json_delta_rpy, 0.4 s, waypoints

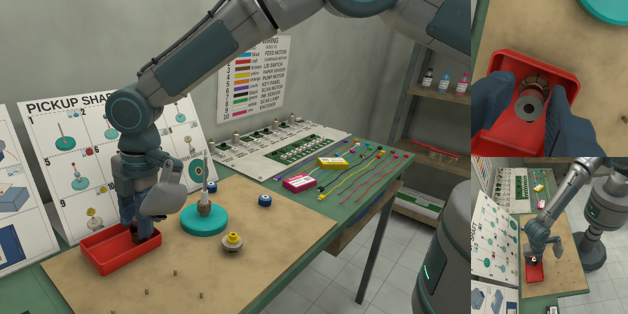R 673 267 849, 1 0 -100, -99 14 -1, 35. Base. Camera 283 630 1248, 43 -80 -41, -87 -50 6

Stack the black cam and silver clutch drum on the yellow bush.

{"arm": {"position": {"x": 4.1, "y": -0.5, "z": 0.8}, "grip": 0.36}, "base": {"forward": 0.1, "left": 0.1, "turn_left": 0.0}}
